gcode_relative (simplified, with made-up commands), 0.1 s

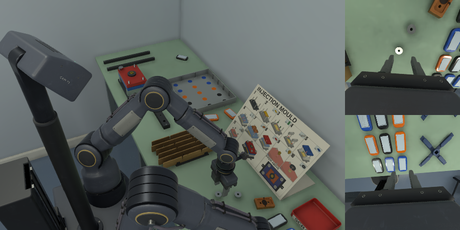R 354 -346 156, 0 0 -100, 0 -100 0, 36. L 476 -38 81, 0 0 -100, 0 -100 0, 48. Base. Camera 39 -555 1058, 30 68 -67, 91 -41 0

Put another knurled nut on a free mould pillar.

T2 G91 G1 X0.5 Y2.3 Z-6.4 A0.0 B0.1 C0.3 S47.8
